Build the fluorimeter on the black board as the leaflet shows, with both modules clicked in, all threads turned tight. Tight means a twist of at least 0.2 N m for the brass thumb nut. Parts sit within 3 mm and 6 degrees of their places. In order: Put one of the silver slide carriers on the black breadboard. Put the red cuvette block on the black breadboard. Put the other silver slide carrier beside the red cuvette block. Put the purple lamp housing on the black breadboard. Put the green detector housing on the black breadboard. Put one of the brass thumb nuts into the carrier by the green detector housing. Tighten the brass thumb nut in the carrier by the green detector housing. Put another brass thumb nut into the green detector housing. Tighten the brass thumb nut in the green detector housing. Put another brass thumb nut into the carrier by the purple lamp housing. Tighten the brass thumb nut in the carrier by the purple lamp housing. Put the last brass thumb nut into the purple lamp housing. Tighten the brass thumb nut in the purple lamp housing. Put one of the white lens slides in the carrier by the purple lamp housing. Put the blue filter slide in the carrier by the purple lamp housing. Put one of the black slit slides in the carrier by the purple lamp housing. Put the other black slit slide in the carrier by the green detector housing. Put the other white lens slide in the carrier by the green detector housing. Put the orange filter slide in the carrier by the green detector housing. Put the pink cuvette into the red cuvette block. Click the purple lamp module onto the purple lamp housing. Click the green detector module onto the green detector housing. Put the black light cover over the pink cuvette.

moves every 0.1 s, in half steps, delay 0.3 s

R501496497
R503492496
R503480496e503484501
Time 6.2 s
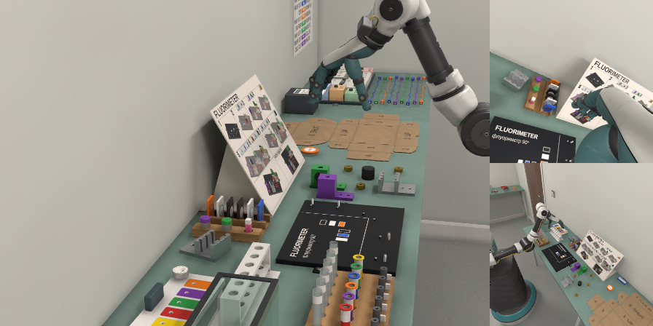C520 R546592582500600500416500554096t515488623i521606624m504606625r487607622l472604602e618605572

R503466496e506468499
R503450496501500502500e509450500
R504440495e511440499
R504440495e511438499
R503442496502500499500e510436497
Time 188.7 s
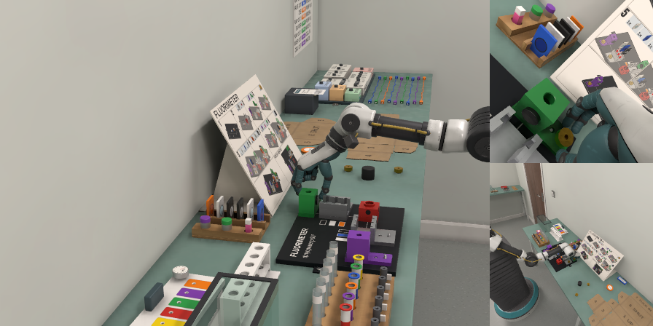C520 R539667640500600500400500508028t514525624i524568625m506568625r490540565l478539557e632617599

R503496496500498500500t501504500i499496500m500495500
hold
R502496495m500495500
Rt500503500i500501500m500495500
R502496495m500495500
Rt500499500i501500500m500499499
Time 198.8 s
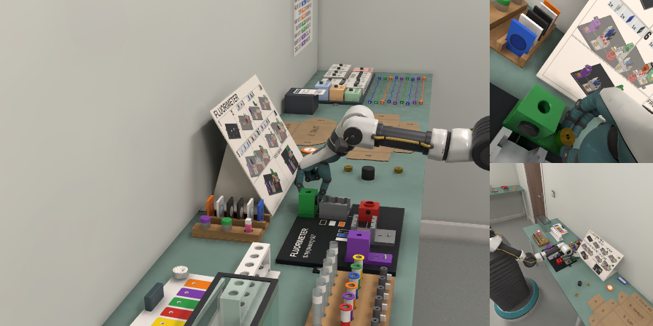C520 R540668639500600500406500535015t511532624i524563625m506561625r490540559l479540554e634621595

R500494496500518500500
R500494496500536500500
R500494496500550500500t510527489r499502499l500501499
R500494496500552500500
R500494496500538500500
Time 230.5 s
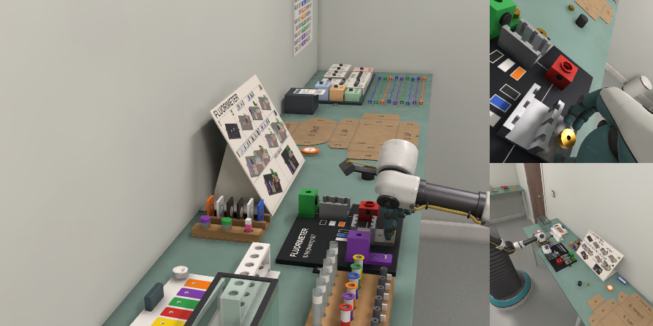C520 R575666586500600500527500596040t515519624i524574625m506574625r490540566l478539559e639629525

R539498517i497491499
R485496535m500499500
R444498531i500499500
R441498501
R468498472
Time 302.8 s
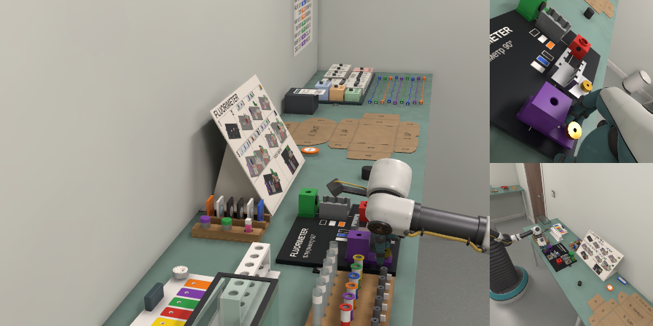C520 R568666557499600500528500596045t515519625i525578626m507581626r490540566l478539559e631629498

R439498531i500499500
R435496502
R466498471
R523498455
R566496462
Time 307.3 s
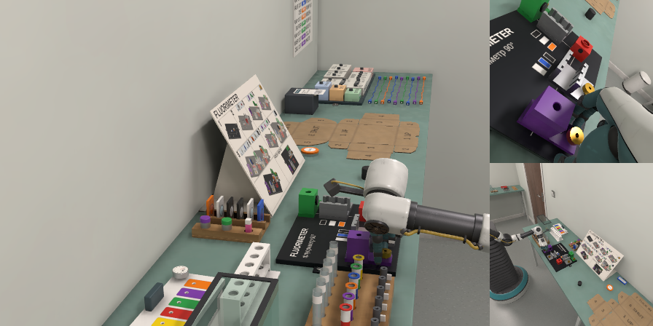C520 R565666559500600500528500596042t514519625i524574626m506579626r490540566l478539559e630628499

R484496536m500499500
R439498531i500499500
R435496502m500501500
R464498472
R522498456
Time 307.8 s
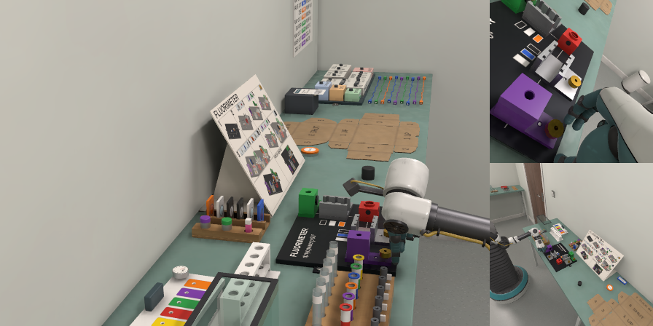C520 R572666560500600500528500596039t514519625i523573625m506573625r490540566l478539559e638632499

R566496462
R571498488m499491499
R544498517m500494499
R484496536i499494499m500499500
R439498531i499499500
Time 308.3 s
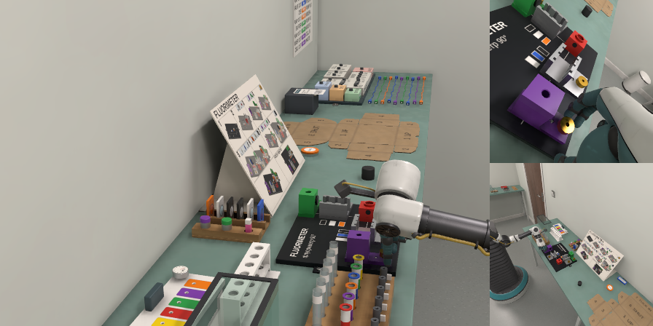C520 R572666556500600500528500596044t514519625i526582626m506576626r490540566l478539559e635631497

R433498503
R464498472i500501500
R523498458
R566496462
R571498488m499492498
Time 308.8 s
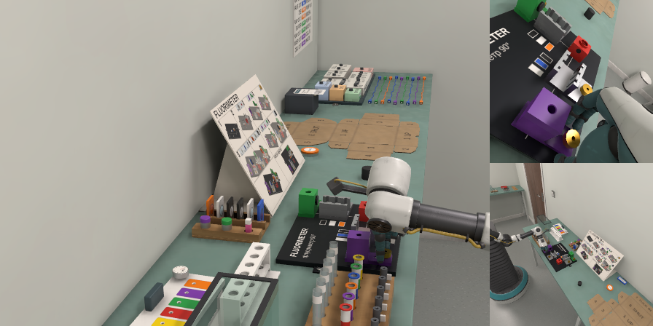C520 R566667560500600499528501596039t515519625i523574626m506574625r490540566l478539559e631628500

R543498515i498492500m500495499
R483496535i499495500m500499500
R438498532i500499500
R436498503m500501500
R465496474
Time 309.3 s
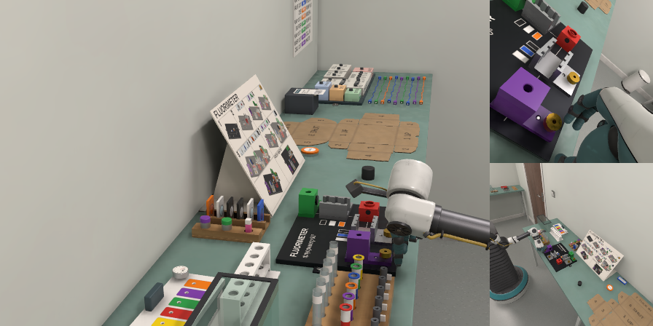C520 R575666558500600500528500596039t514519625i524574626m506573625r490540566l478539559e639633497

R524496457
R566496462
R571498488m499491499
R544500514
R491496533i499495500m500499500
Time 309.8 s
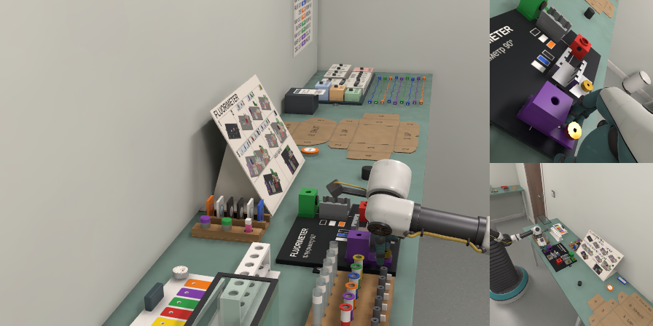C520 R568666557500600500528500596045t515519625i525578626m507581626r490540566l478539559e631629498

R458498528i500499500m500501500
R458496514
hold
R496498497
R504496498
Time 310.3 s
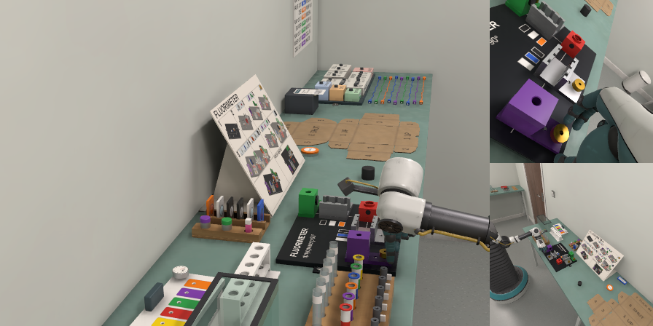C520 R571667561500600499528501596039t514519625i524573626m506574625r490540566l478539559e636631500

hold
R493496492
R478496476
R491496464
R535496460
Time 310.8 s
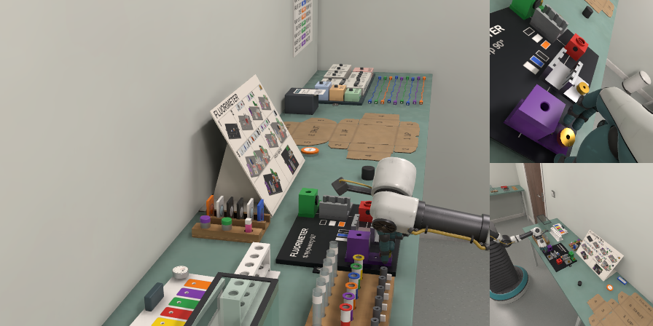C520 R569667561500600500528500596039t514519625i524574626m506574625r490540566l478539559e633629500

R561498478m500495499
R557500505m500493499
R513498527i497490499m500498500
R458496537i499497500
R433498519i499500500m500501500
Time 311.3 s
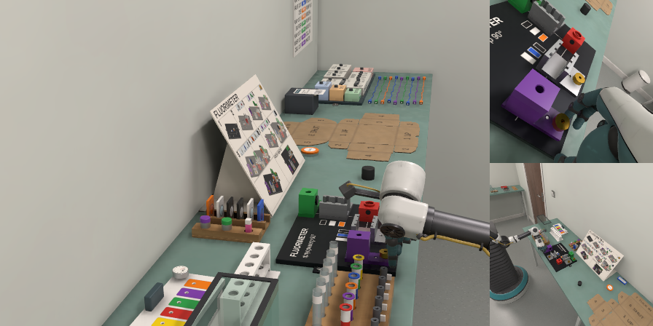C520 R573667556500600500528500596042t514519625i525578626m506575625r490540566l478539559e637632496

R445496487i500501500
R493498463
R548496455
R572498474m500495499
R561498503m500492499
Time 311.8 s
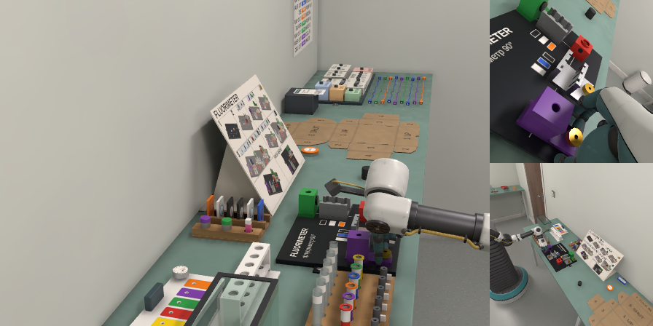C520 R565667559500600499528500596040t515519625i523573625m506576626r490540566l478539559e631628500

R513496527i499491499
R457498537i500498500m500499500
R433498519m500501500
R445498487
R493496463
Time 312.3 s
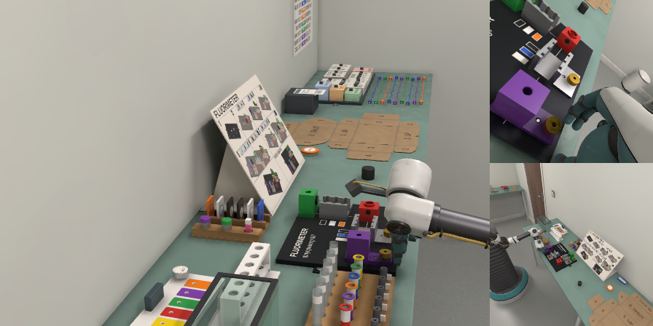C520 R574667559500600500528500596039t514519625i524574625m507573625r490540566l478539559e639632498

R548496455
R572496474m499495499
R563500502m499491498
R513498527i498490499m500497499
R457498537i500498500m500499500
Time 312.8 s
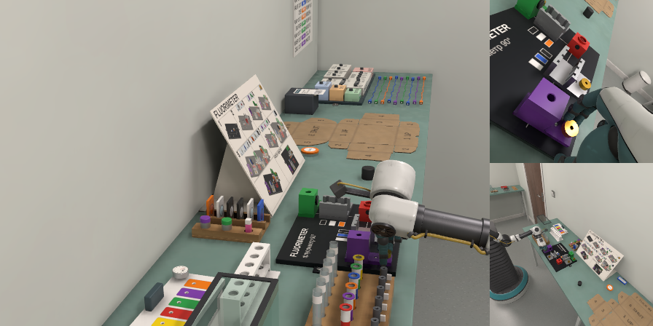C520 R570667557500600500528500596046t514519625i526582626m507578626r490540566l478539559e633630497

R433498519m500501501
R448496488i500501500m500501500
R495498462
R548494455
R571496472
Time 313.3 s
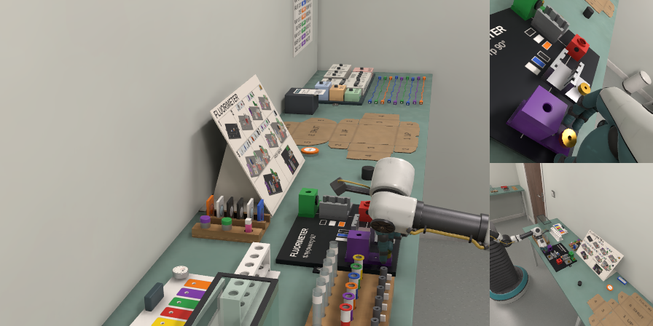C520 R567667561500600499528501596039t514519625i524574626m506574626r490540566l478539559e632629500

R559498504m499492499
R512498530i498490499m500498500
R457498537i500497500
R433498519i500499500
R445496487i500501500
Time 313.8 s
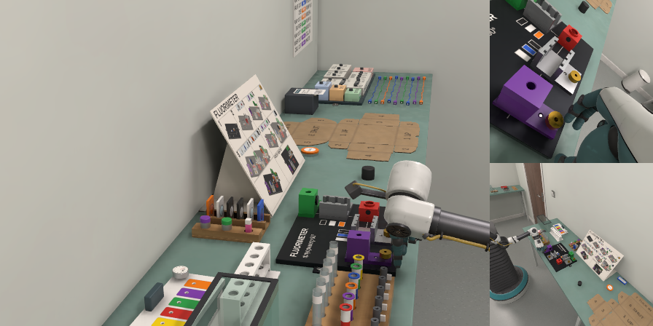C520 R575667557500600500528500596040t514519625i524575625m506574625r490540566l478539559e639633496

R493498463
R548496455
R571498472
R563500502m499491499
R513496527i498491500m500498500
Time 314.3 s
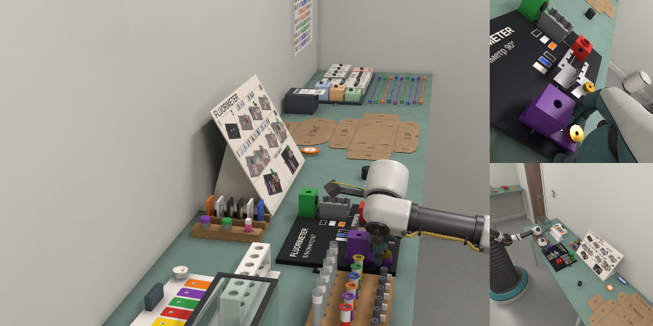C520 R566667558500600500528500596043t515519625i524574625m507581626r490540566l478539559e631628498

R457496537
R434498518i500499500m500501500
R455498484i500501500
R500498459
R545494457
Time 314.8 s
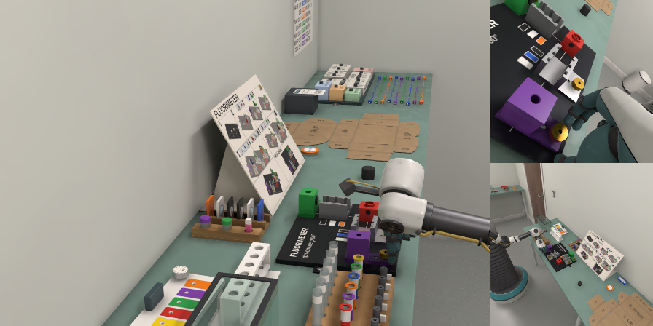C520 R570667561500600499528500596039t514519625i523573626m507573625r490540566l478539559e636631500

R561496478
R551498506i499493499m500493498
R513498527i499490499m500498500
R472498532i500497500m499500500
R457498521i499500500m500501500
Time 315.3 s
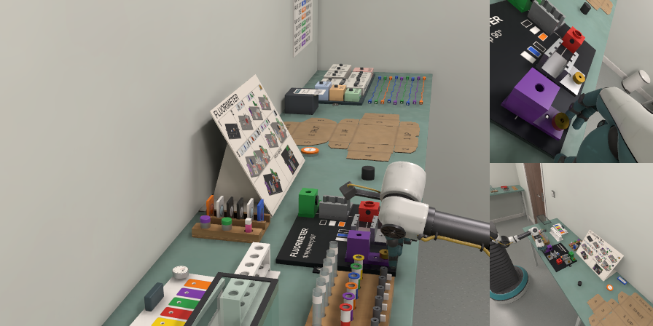C520 R573667556500600500528500596042t515519625i524578626m506575625r490540566l478539559e637632496

R471496509i500501500
R491496500
hold
hold
hold
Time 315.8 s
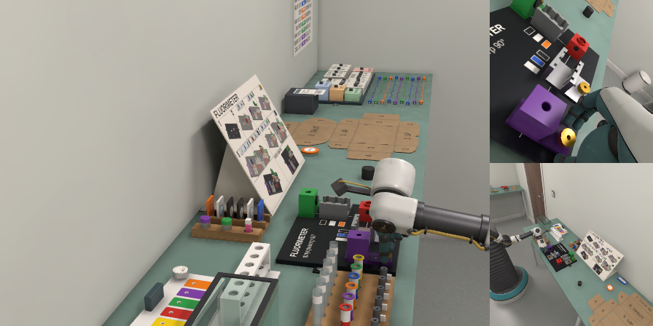C520 R569667561500600499528501596039t515519625i523574625m506574625r490540566l478539559e633629500

R489498481
R486498467
R512496459
R544496469m500498500
R553498493m500494499
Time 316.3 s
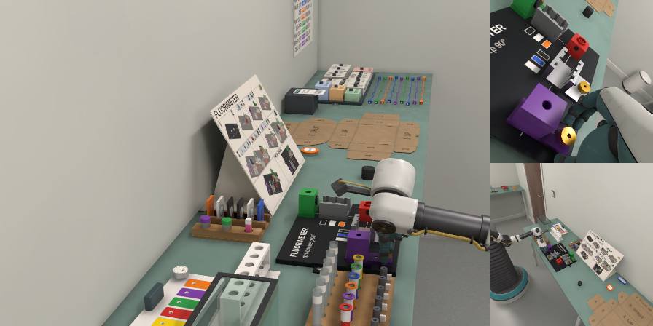C520 R568667559500600499528501596039t515519625i524574625m506574625r490540566l478539559e633629500

R536498519i498490499
R489496534i499493499
R453498526i500499500
R446498498i500501500
R470498471
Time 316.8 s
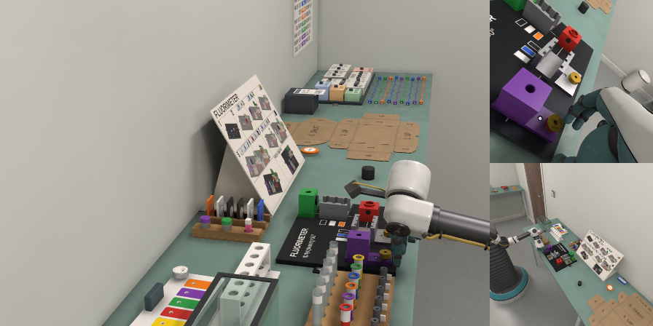C520 R575667558500600500528500596039t514519625i524573625m507574625r490540566l478539559e639633497

R516496459i500501500
R550496466m500498500
R557498492m499493499
R537498518i497490500
R493496533i499493500m500499500
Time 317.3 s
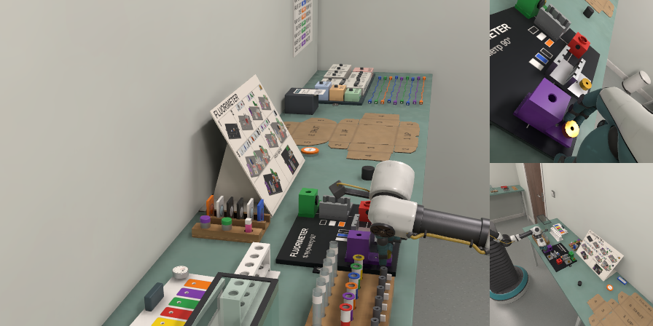C520 R569667557500600500528500596045t515519625i525580626m507579626r490540566l478539559e633629497

R463498527i500499500
R462498514
R480496504
hold
R503494496
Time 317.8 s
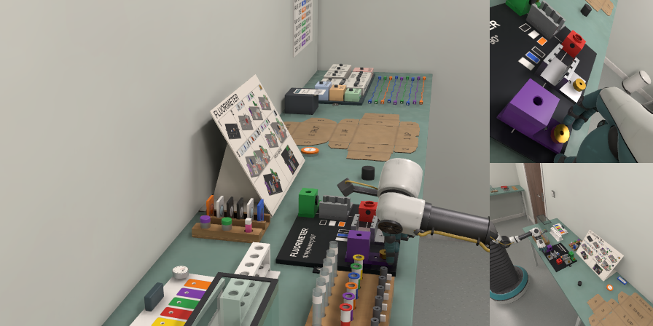C520 R570667561500600499528501596039t514519625i523573625m506574625r490540566l478539559e636631500

hold
hold
R502498499500486500500t500506500i500495500m500495500
R502498499500470500500
R504500500500460500500i500495500m500495500
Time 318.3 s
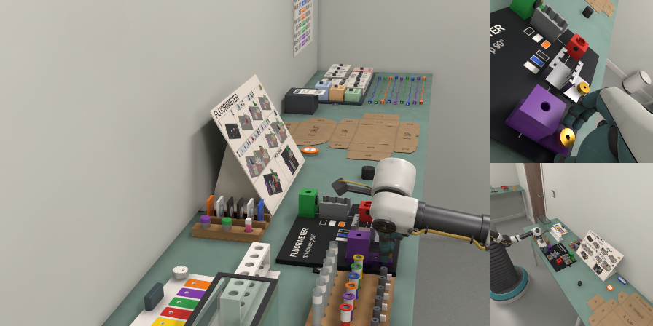C520 R569667561500600500528500596039t515519625i524574625m506574625r490540566l478539559e633629500

R506498499501462502500t500505500i500495500m500495500
R504498500501474502500t500505500i500495500m500495500
R502498499t500505500i500495500m500495500
Rt500505500i500494500m500495500
Rt500500499i500499500m500495500
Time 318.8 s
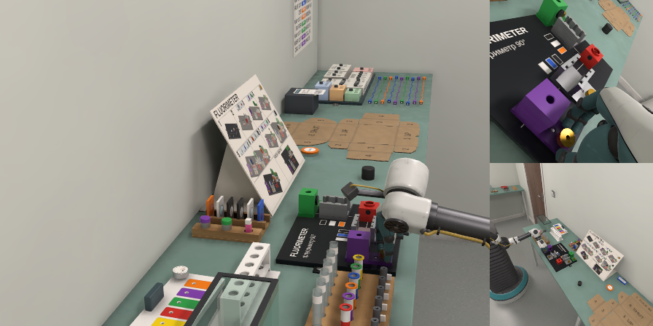C520 R570668561500600499504501600025t515527625i524566626m506566626r490540566l478539559e639632500

Rt501503499i500498499m500499499
Rt502513496i499493497m500495497r500500499l501500499
Rt503523493i498488497m499491496r500500497l501500497
R501496497500504500500i498489497
R501496497500520500500r500500497l501500497
R499496498500538500500t503521493i498488496m500491496r500500497l501500497
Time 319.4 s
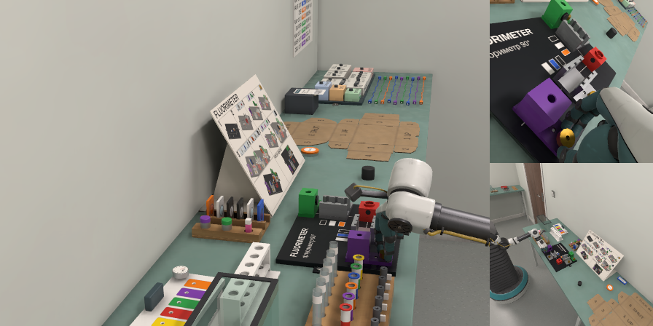C520 R570668562500600500502500600018t515530624i524563625m506562625r490540565l479539559e640633501

R499496498500550500500
R499496498502550499500i498489496m500493497r500500497l500500498
R501496497502536499500t506523492i498488496m500492496l500500498
Rt509526490i498487495m500490495r500501497l500501498
Rt510528489i497486495m500488494
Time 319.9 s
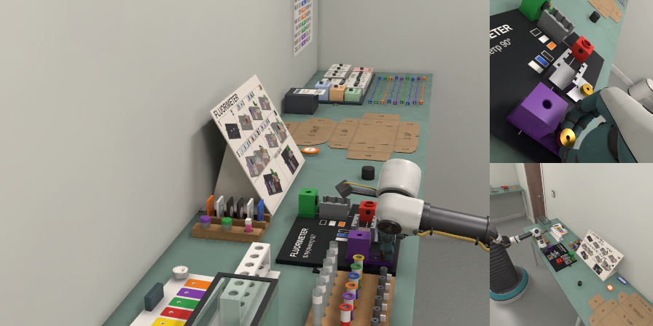C520 R569668561500600499525501597015t511531624i524562625m506560625r490540561l479539554e636630500

Rl500501499
Rt510528489r500501499l500501499
R500496500500510500500
R500496500500530500500
R500496500500546500500t511528489m499489495r499501499l500501499
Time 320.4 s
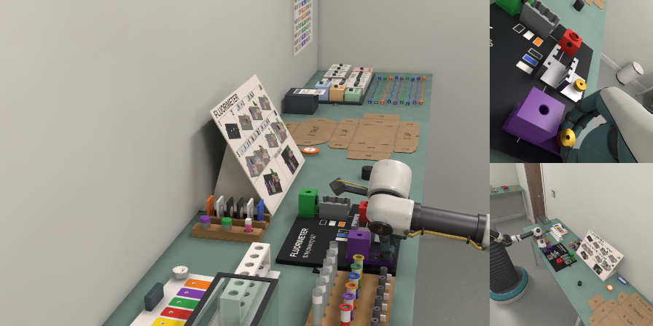C520 R570668561500600500536500593015t511532624i524562625m506560624r490541557l479540552e632628501

R500496500500554500500
R500494500500544500500
R502494499500526500500
Rt514528489i497485495r500501499
hold
